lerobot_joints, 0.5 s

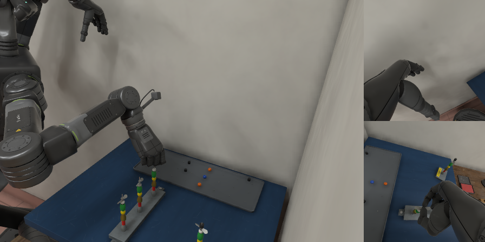R joints 105 102 -90 127 -115 94 -73, 335 -496 152, 19 22 -96, 18 -97 -19, 0, tips 18 36 107, 19 54 108, 7 44 67, -10 41 60, -21 40 55. L joints 161 -11 -92 72 119 -115 104, 298 -96 469, 1 10 -99, -85 -52 -6, 96, tips 15 12 123, 21 -106 124, 4 -106 125, -13 -107 122, -28 -104 102. Torso joints 240. Base. Camera -31 -1172 693, 50 74 -45, 84 -54 6
{"right_j1.pos": 105.5, "right_j2.pos": 102.2, "right_j3.pos": -90.4, "right_j4.pos": 127.4, "right_j5.pos": -114.5, "right_j6.pos": 94.4, "right_j7.pos": -72.9, "right_grip.pos": 0, "right_thumb_x.pos": 18.0, "right_thumb_y.pos": 35.9, "right_thumb_z.pos": 106.6, "right_index_x.pos": 19.5, "right_index_y.pos": 53.8, "right_index_z.pos": 108.3, "right_middle_x.pos": 6.6, "right_middle_y.pos": 44.3, "right_middle_z.pos": 67.2, "right_ring_x.pos": -9.6, "right_ring_y.pos": 41.1, "right_ring_z.pos": 60.3, "right_little_x.pos": -21.2, "right_little_y.pos": 40.3, "right_little_z.pos": 54.7, "left_j1.pos": 161.0, "left_j2.pos": -10.6, "left_j3.pos": -92.1, "left_j4.pos": 71.5, "left_j5.pos": 118.5, "left_j6.pos": -115.4, "left_j7.pos": 104.2, "left_grip.pos": 100, "left_thumb_x.pos": 15.0, "left_thumb_y.pos": 12.0, "left_thumb_z.pos": 123.1, "left_index_x.pos": 21.1, "left_index_y.pos": -105.7, "left_index_z.pos": 124.2, "left_middle_x.pos": 4.0, "left_middle_y.pos": -106.2, "left_middle_z.pos": 125.3, "left_ring_x.pos": -12.5, "left_ring_y.pos": -106.9, "left_ring_z.pos": 121.5, "left_little_x.pos": -28.1, "left_little_y.pos": -104.4, "left_little_z.pos": 102.2, "t1.pos": 239.7, "forward.pos": 0.0, "left.pos": 0.0, "turn_left.pos": 0.0}

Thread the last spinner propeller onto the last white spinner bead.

{"right_j1.pos": 104.7, "right_j2.pos": 103.1, "right_j3.pos": -91.3, "right_j4.pos": 126.0, "right_j5.pos": -113.0, "right_j6.pos": 91.0, "right_j7.pos": -74.6, "right_grip.pos": 0, "right_thumb_x.pos": 18.4, "right_thumb_y.pos": 38.8, "right_thumb_z.pos": 105.4, "right_index_x.pos": 18.9, "right_index_y.pos": 51.4, "right_index_z.pos": 106.2, "right_middle_x.pos": 6.6, "right_middle_y.pos": 44.3, "right_middle_z.pos": 67.2, "right_ring_x.pos": -9.7, "right_ring_y.pos": 41.2, "right_ring_z.pos": 60.2, "right_little_x.pos": -20.4, "right_little_y.pos": 40.2, "right_little_z.pos": 55.4, "left_j1.pos": 161.0, "left_j2.pos": -10.6, "left_j3.pos": -92.1, "left_j4.pos": 71.5, "left_j5.pos": 118.5, "left_j6.pos": -115.4, "left_j7.pos": 104.2, "left_grip.pos": 100, "left_thumb_x.pos": 15.0, "left_thumb_y.pos": 12.0, "left_thumb_z.pos": 123.1, "left_index_x.pos": 21.1, "left_index_y.pos": -105.6, "left_index_z.pos": 124.2, "left_middle_x.pos": 4.0, "left_middle_y.pos": -106.2, "left_middle_z.pos": 125.3, "left_ring_x.pos": -12.6, "left_ring_y.pos": -106.9, "left_ring_z.pos": 121.5, "left_little_x.pos": -28.2, "left_little_y.pos": -104.3, "left_little_z.pos": 102.2, "t1.pos": 239.7, "forward.pos": 0.0, "left.pos": 0.0, "turn_left.pos": 0.0}
